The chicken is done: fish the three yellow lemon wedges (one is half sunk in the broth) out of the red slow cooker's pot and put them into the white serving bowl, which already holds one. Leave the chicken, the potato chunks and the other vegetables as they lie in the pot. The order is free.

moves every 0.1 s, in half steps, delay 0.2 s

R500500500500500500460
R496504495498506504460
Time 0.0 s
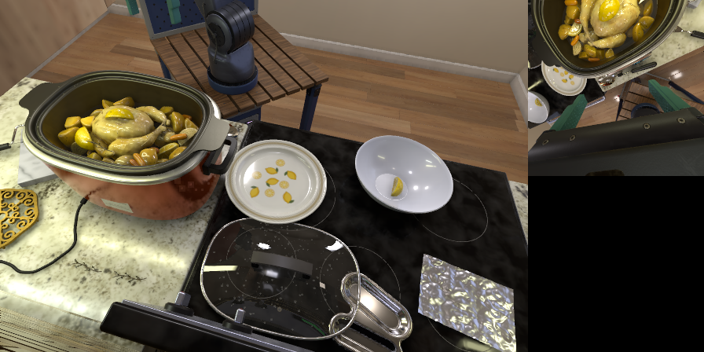C555 R446575404504599484414511549110e411512535

R491508486498514510460
R488514476495524517460
R483520467494532521469
R481522464492536525500
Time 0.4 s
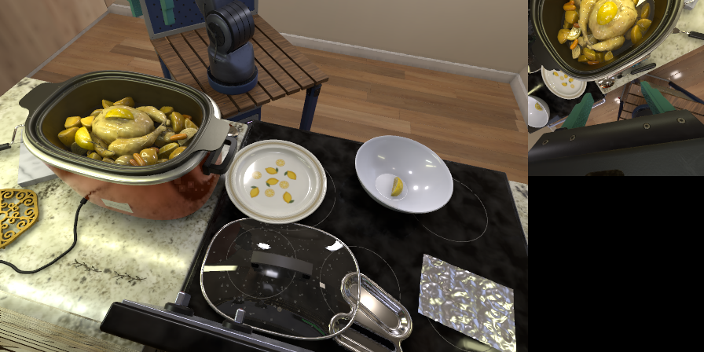C555 R445576403500599483415509553074e413511535

R478522464490538526500
R478522464490538526500
R478522464489538527500
R477522462489538527500
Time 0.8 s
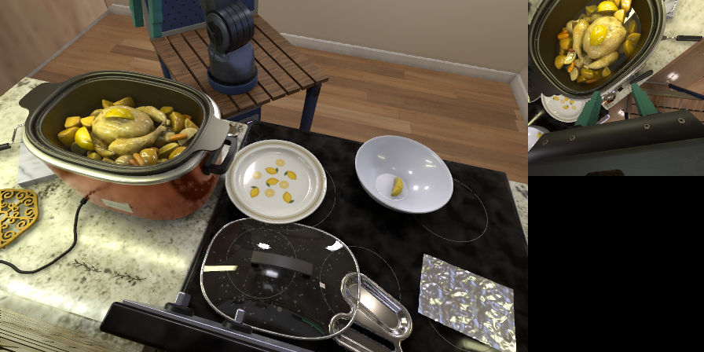C555 R442580397483597481427501568053e426504531

R478522464486538527500
R480522462485538525500
R480522462483536527500
R480522462482536525500
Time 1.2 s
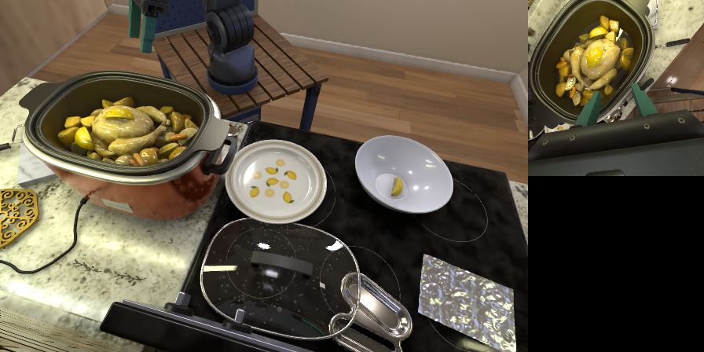C555 R438584391465592480444496583053e441497524

R478522461479536525500
R478522461478536523500
R480522460476536522500
R479524458474536519500
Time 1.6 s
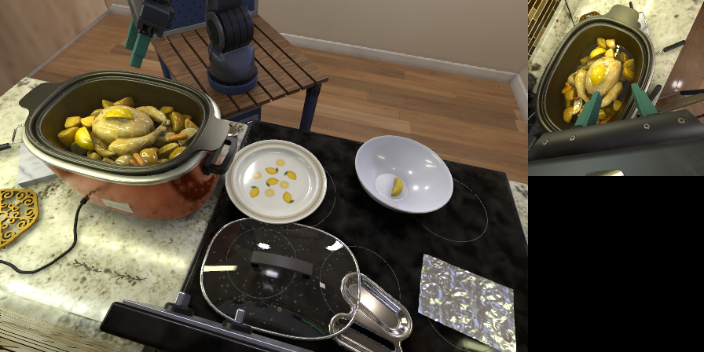C555 R434588384446582480466500594053e456491511

R477528456473536517500
R473536455473534514500
R471546454473532511500
R469550458475528507500
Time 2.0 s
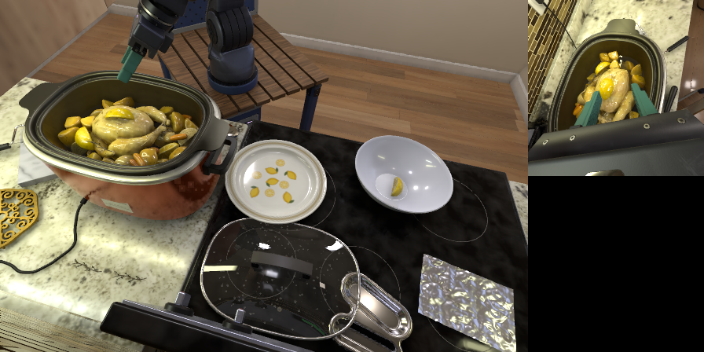C555 R430592377434573481485512598053e466489498

R471548464480520504500
R478536476488512502500
R487522487494506499500
hold
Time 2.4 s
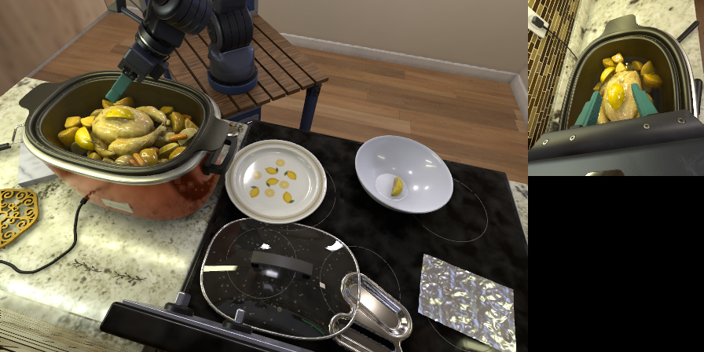C555 R425600371430569482498523597053e474489485

R499502498
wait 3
R499504498
R497508497
R498512494500498500500
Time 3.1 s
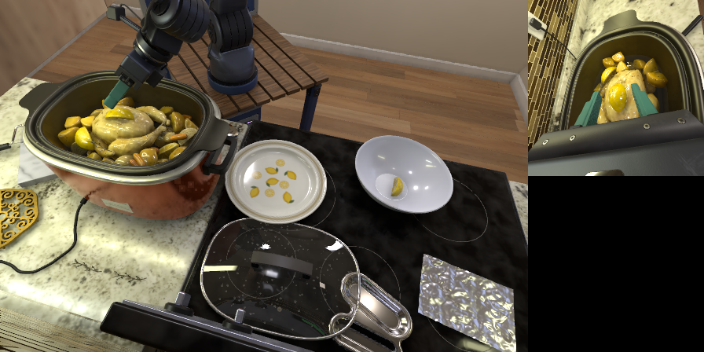C555 R425601370430569482499524597053e475489483

R498512494
R498514494
R498514494
R498514494500498500500
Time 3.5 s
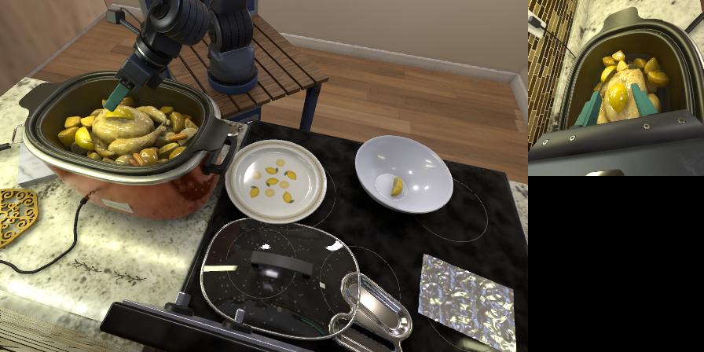C555 R424603369430569482498524597053e476489482

R497512497
R497512497
R497514497
R497514497
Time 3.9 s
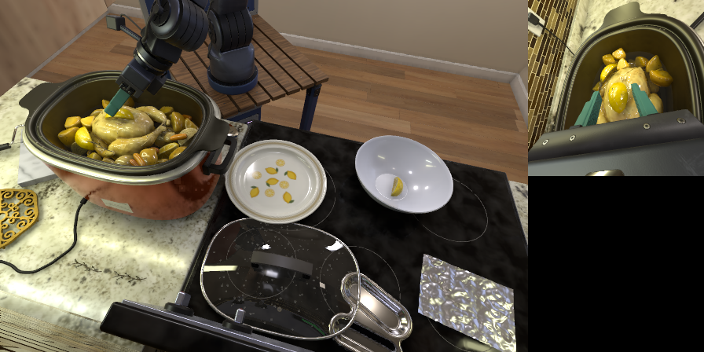C555 R424606369430569481497524597053e477489479

R497512497
R497510497
R497508497
hold
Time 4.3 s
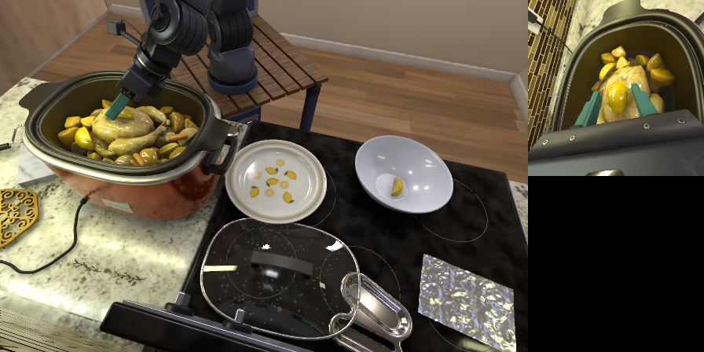C555 R423608368430569481497524597053e478490477

R497502500
hold
hold
R500500500
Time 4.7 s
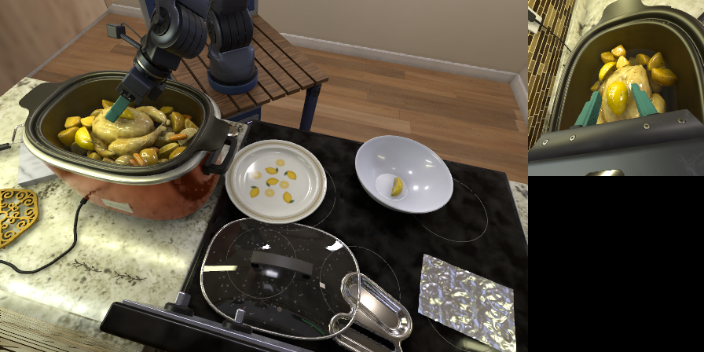C555 R423609368430569481497524597053e478490476

hold
R500500500500500500497
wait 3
R500500500500500500497
hold
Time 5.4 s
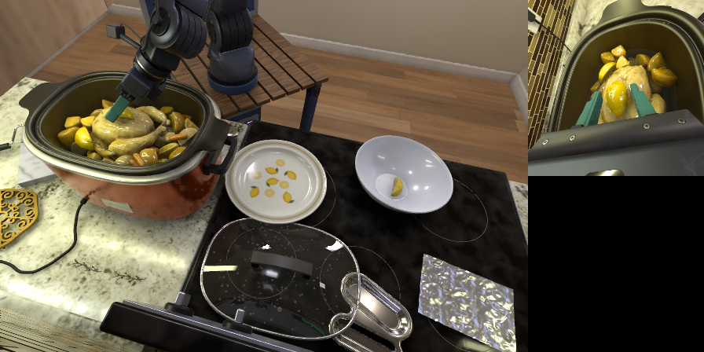C555 R423609368430569481497524597050e478490476

R500500500500500500497
hold
R501498502500500500497
hold
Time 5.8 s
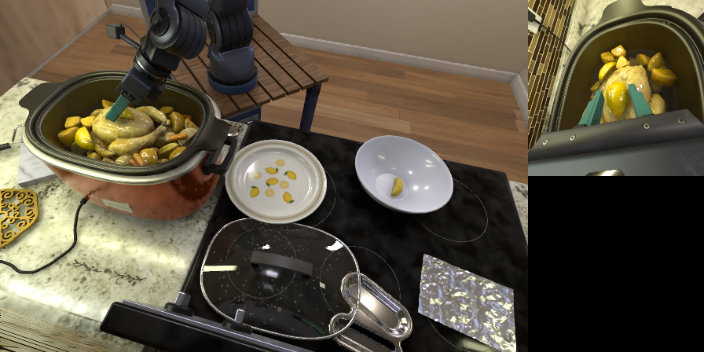C555 R423609368430569481497524597044e478490476

R500500500500500500497
R500500500
R500500500500500500497
hold
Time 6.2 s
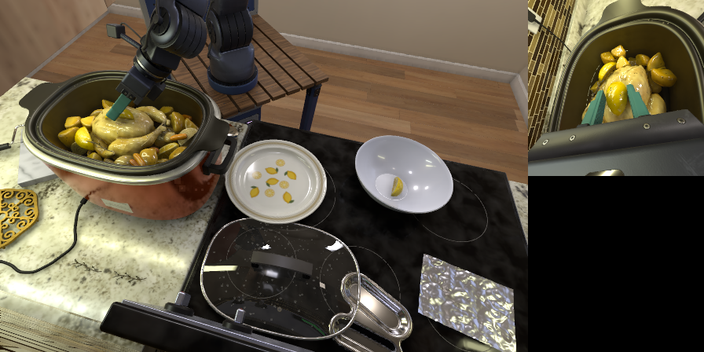C555 R423609368430569481497524597038e478490476

R500500500500500500497
hold
R500498500
R504490502
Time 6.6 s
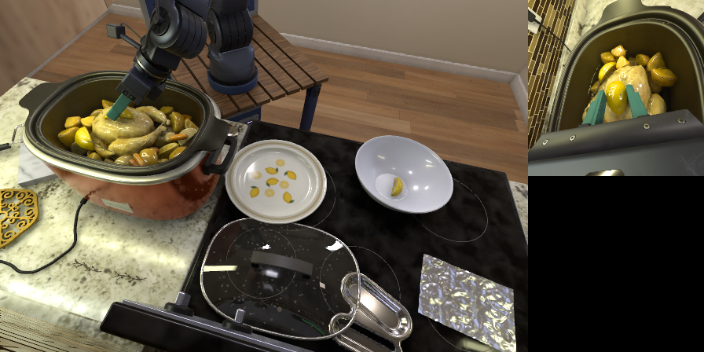C555 R423609368430569481497524597036e478490476

R507478505
R509468508
R510462510
R514456511
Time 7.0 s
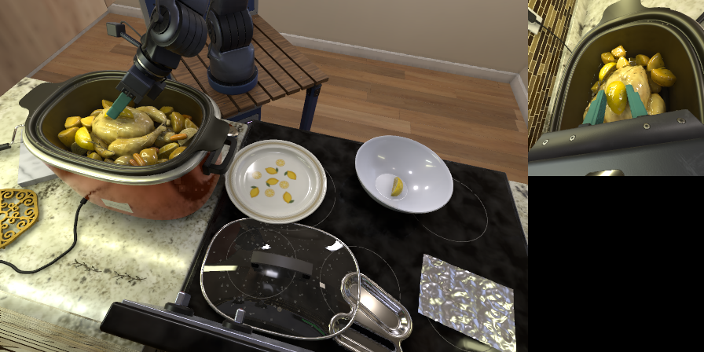C555 R424607368430569481497524597035e477490479

R514454511
R510466510
R505480506
hold
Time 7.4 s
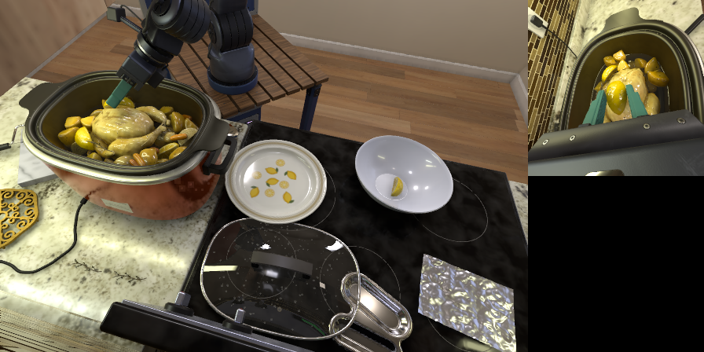C555 R425601370430569481497524597035e474489484

hold
hold
R526478497501490502500
R555458491504478505500
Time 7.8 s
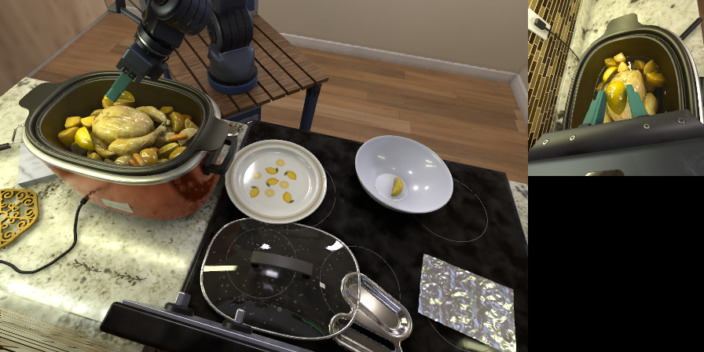C555 R426598371430569481497524597035e473489486

R591446488505466506500
R615452483508458506500
R631464484508452506500
R640478482508450506500
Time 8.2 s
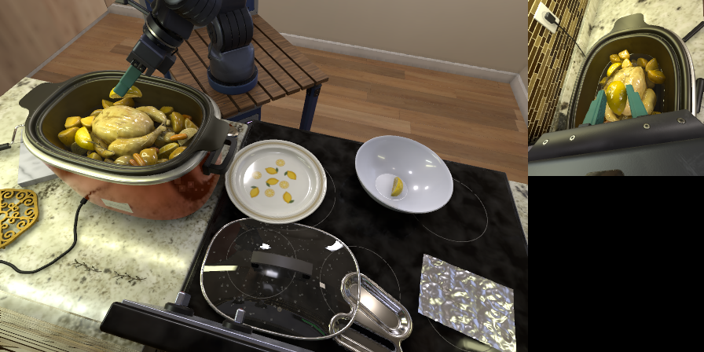C555 R436592369431568474485522596035e470489494

R644488483508450506500
R647496484508450506500
R648498485508450506500
R649502484507450505500
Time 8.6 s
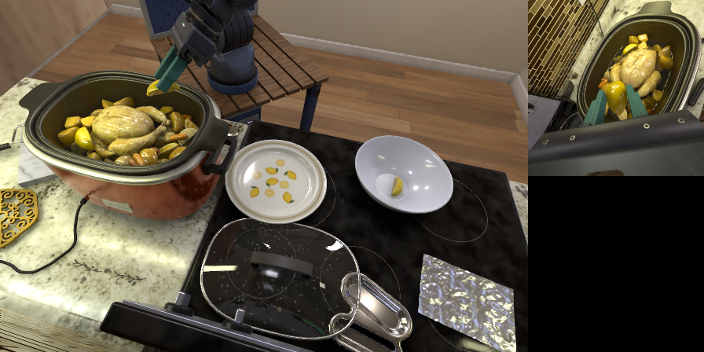C555 R456589367437567460461517590035e468489497

R651504486505452506500
R654508486505452506500
R652510487505452506500
R652512487507454505500
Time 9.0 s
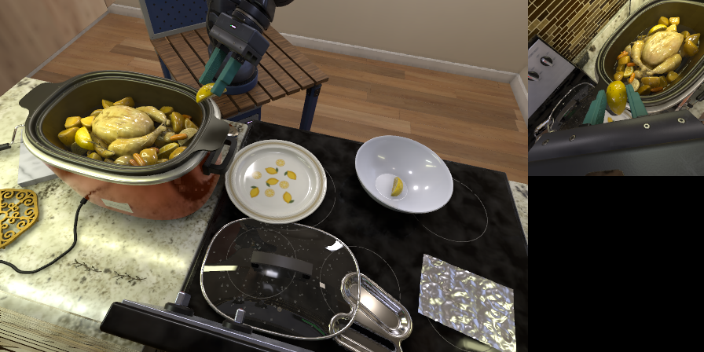C555 R480589364448567447437512576035e469489497

R653516489507454505500
R655520490505456506500
R651522493505458506500
R651526493504460505500
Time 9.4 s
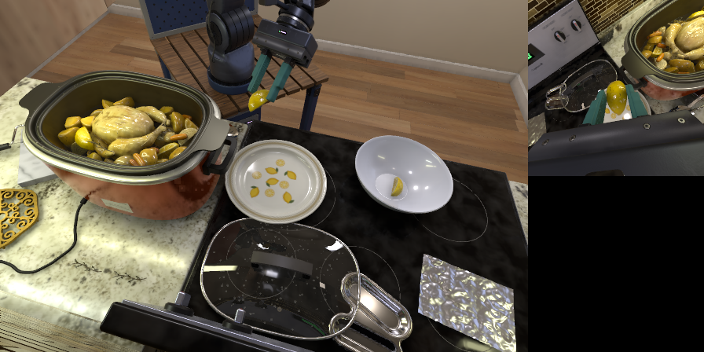C555 R505591362461567437418507557035e473489492

R650528494504460505500
R648532495503462503500
R650536497503464503500
R647540497503466503500
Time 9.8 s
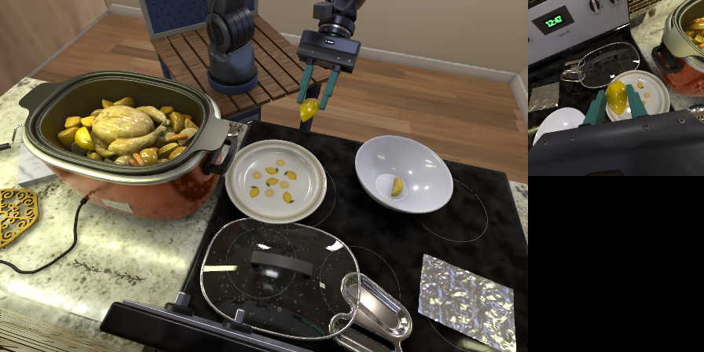C555 R530595360474568431407502537035e481489486

R645548498503466503500
R641552496500468503500e586518456
R636562493501472504500
R632570488503474503500
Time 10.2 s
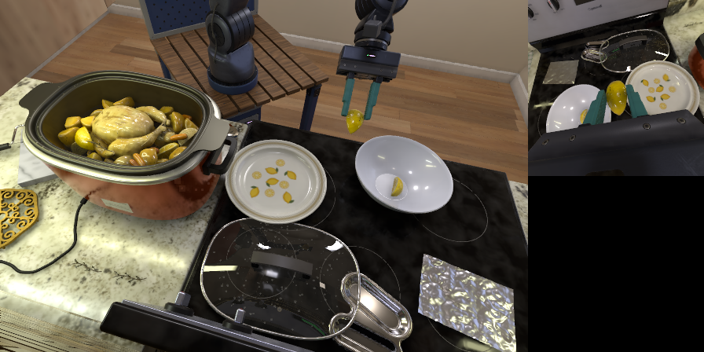C555 R555601360487568428402500518035e493491479

R621580481503478503500
R609586478503482503500
R586582476503488503500
R563570479501492502500
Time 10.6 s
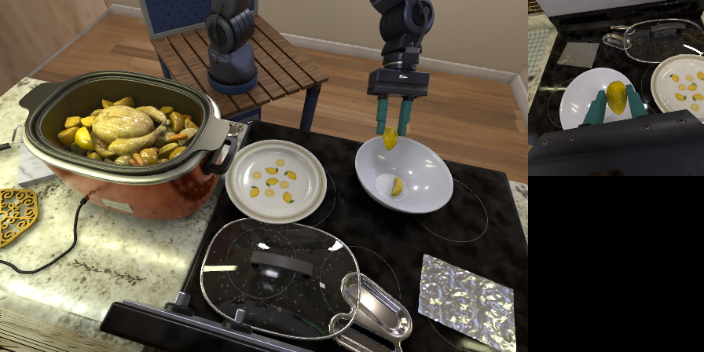C555 R577612358496569427400497503035e509495470

R537544485
R518522493
hold
hold
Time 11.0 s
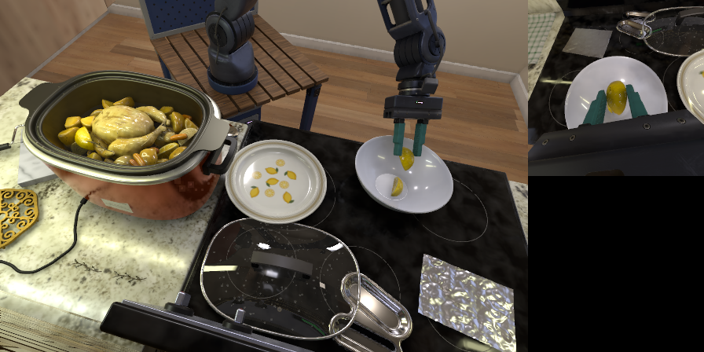C555 R589624354499569428400496497035e522501462

hold
R499524493
R500550484
R501576479
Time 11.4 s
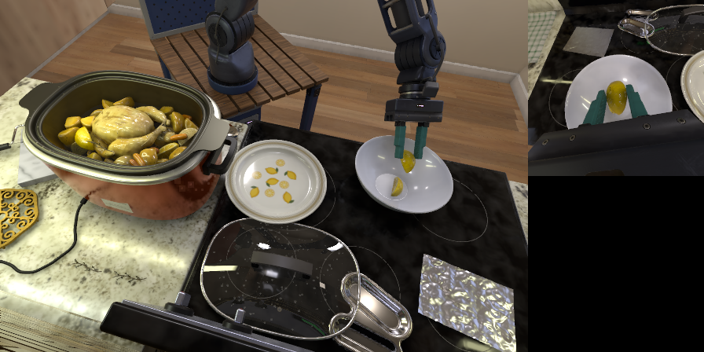C555 R590625354500569428400496497035e523501462

R501584476
R499580477
R498570478500502500500
R497556484
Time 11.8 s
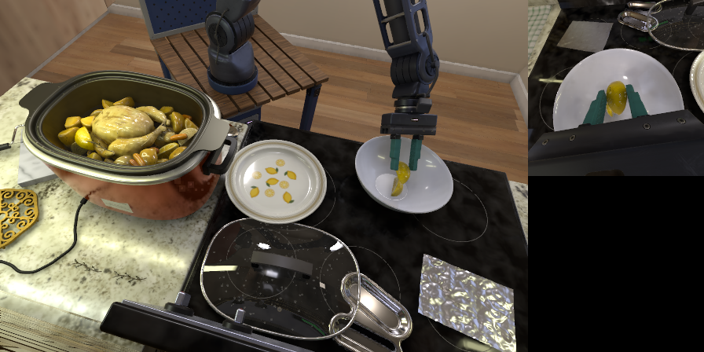C555 R590635351500569428400496497035e530505458

R498542488500500500516
R499524493
R499512496
hold
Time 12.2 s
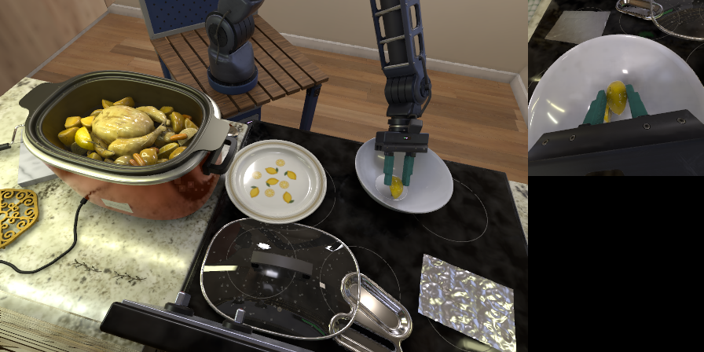C555 R590645348499569428400496497035e537510453

hold
R500500500
hold
hold
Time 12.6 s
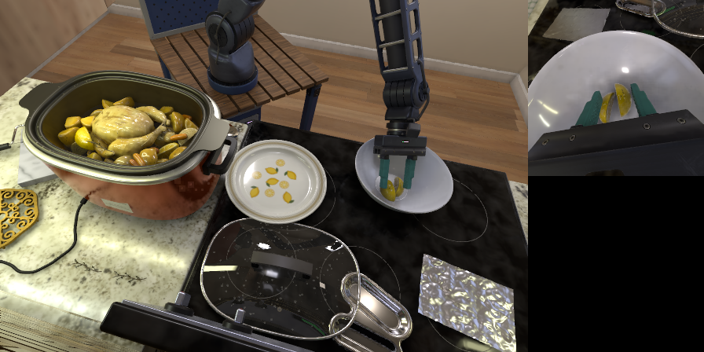C555 R590647347499569428400496497051e538511452

R500468510
R501432520
R502394532
R498378535502502499500
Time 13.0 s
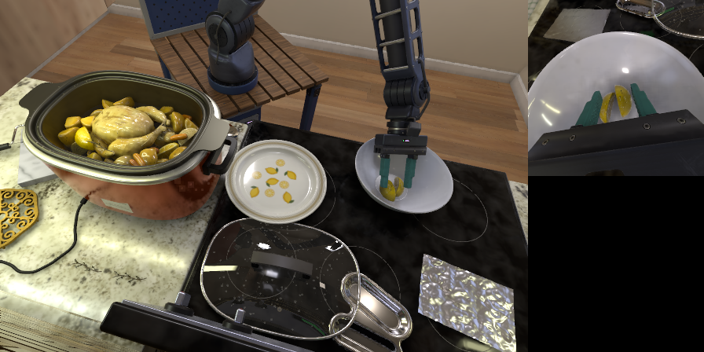C555 R590645348499569428400496497051e537511453

R483368530499506496500
R461370519500512490497
R433386500497520484500
R405406482498526478500
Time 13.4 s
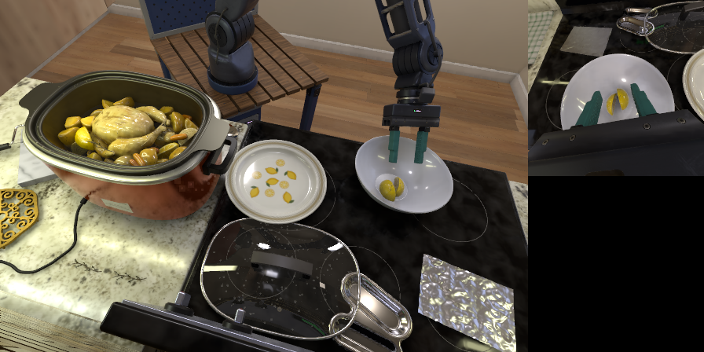C555 R588625353499569428400497499051e524502461

R384430465497532474500
R374444456496534473500
R370454451494538471497
R369458450496538470500
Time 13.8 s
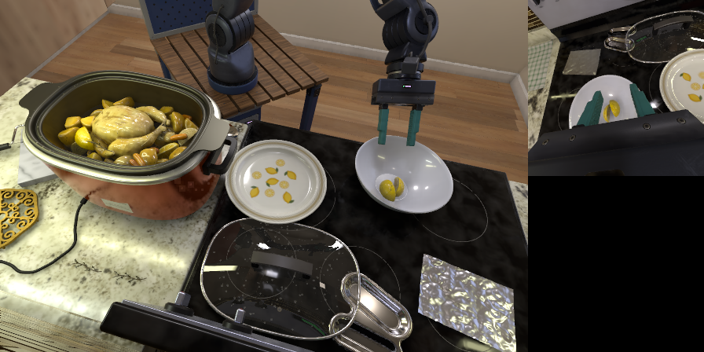C555 R573610350497568427401510513048e509495468

R368460452496538470497
R365460455496538470500
R366464462496538470497
R364466466498538468500
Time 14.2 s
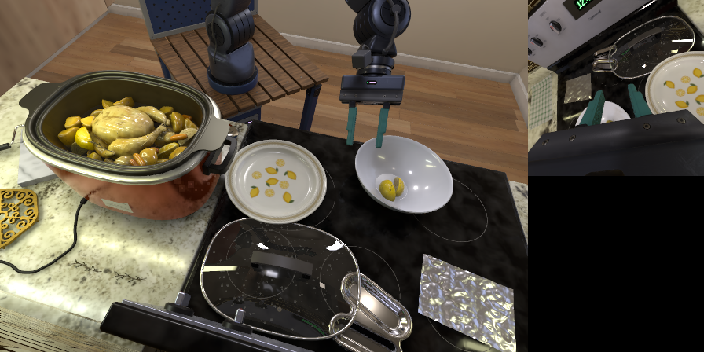C555 R551603342493567427410527533042e499493471

R366470472498538468500
R365470476499540470500
R367474482499540470500
R368476486499540470500
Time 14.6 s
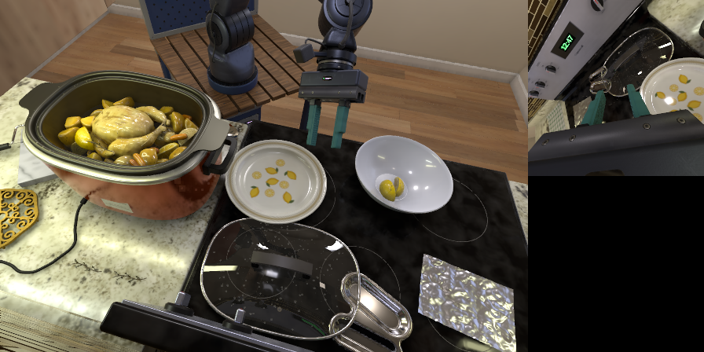C555 R529597337489568427425543551039e491491475

R370480492499540470500
R371480497499540470500
R372484501499540470500
R373486505499538470500
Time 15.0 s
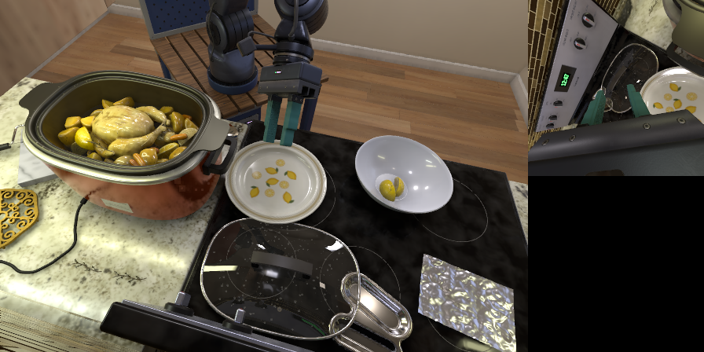C555 R507593334485570430447554565039e484490479

R375488509499538470500
R376490513502540470500
R377492517502540470500
R378494522502540470500
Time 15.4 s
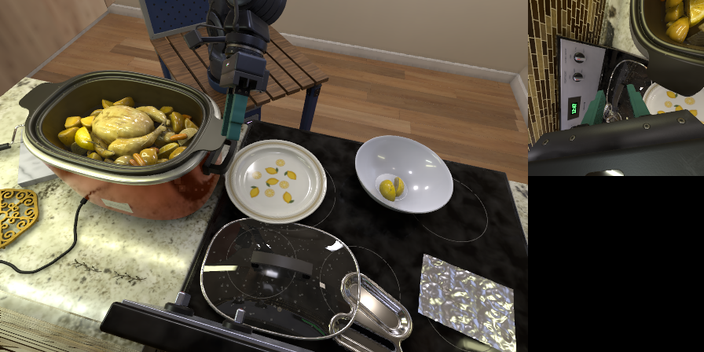C555 R484591336482573434477562575039e477489484

R381496525502538470500
R383498528502540470500
R384498532502540470500
R384500535503540469500
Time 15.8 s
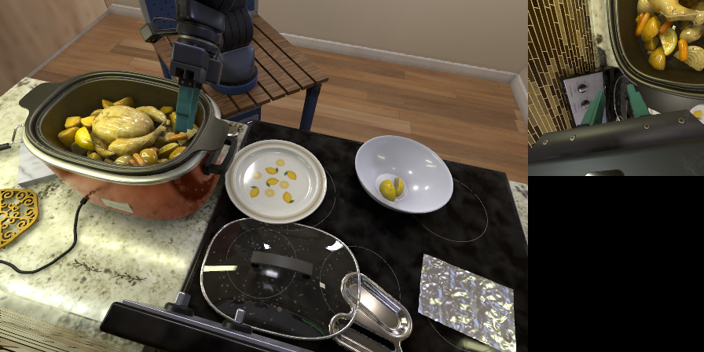C555 R464590339480577439505563577039e473489487

R385504537503538469500
R387504538503538469500
R389506541502538470500
R388506543502540470500
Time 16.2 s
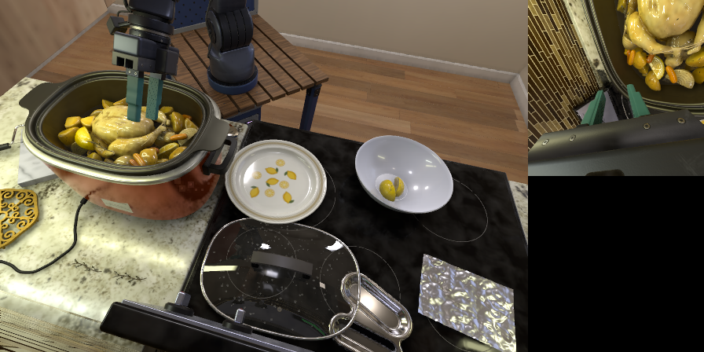C555 R447591345481580444530559575039e471489490

R386506544503540469500
R386508544506538469500
R389516541509536470500
R397530535513534469500
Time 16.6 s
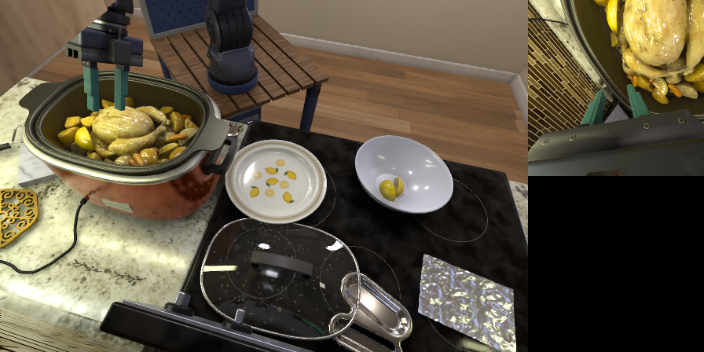C555 R426592353484585450559549564039e469489491

R409546525520530471500
R423560516527526470500e545514365
R444572507533518473500e547524343
R462576500534512475500e541532338
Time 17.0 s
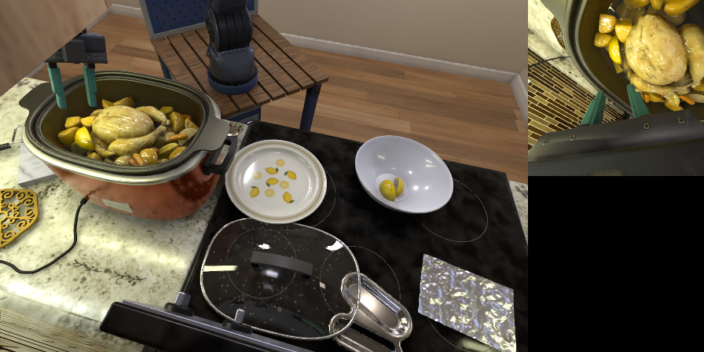C555 R412597357490591459575534557039e471489483

R476568496529506482500
R488554494524504485500
R496534498
R499516498
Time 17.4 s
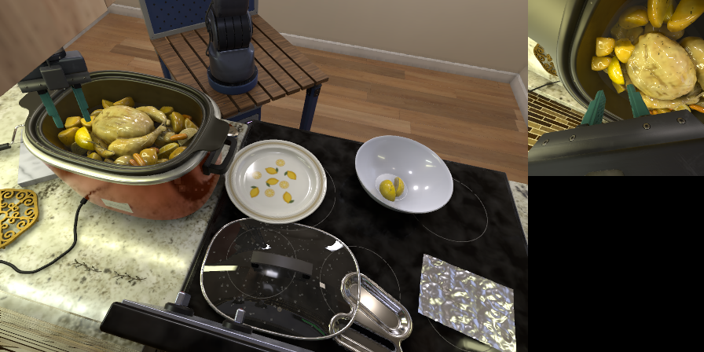C555 R406609357500597476582514556039e478493458

hold
hold
hold
hold
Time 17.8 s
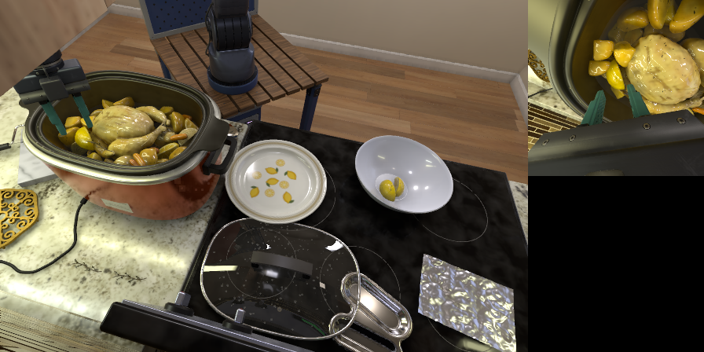C555 R405612357503598480583509555039e479496450

R499504498506500498500
R499508498510500497500
R497512497515500496500
R499512498515500493500
R497514497515500493500
R499514498518500493500
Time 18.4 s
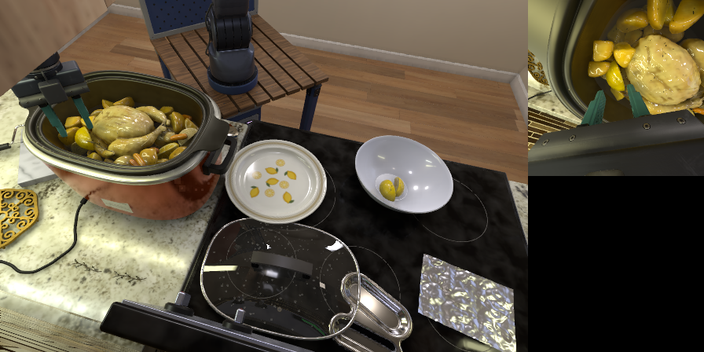C555 R405613357504599486583504556039e479498445

R499514498521500494500
R499512498522500492500
R500512500521500491500
R499512498519500492500
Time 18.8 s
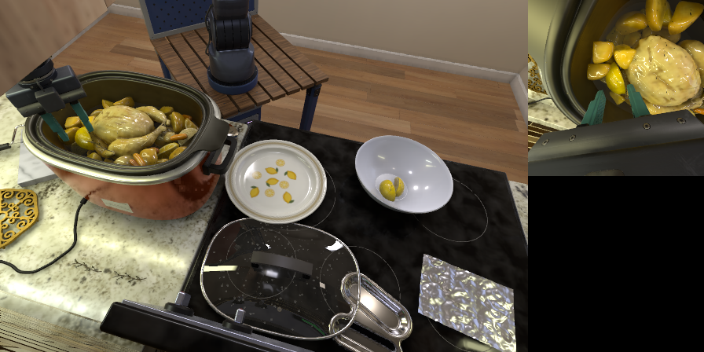C555 R405615357508600495583496556039e480500439

R499514498516500495500
R497514500513498494500
R500514500509498495500
R497514500506500495500
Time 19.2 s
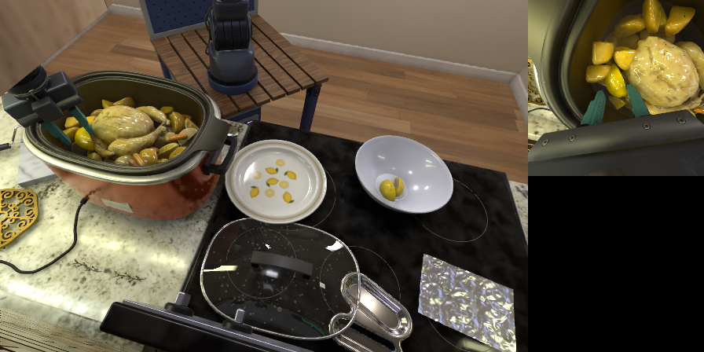C555 R404617356512599506583487555039e479504431

R499514498503500495500
R500516500503500495497
R501514502503500495500
R501512502505500493500
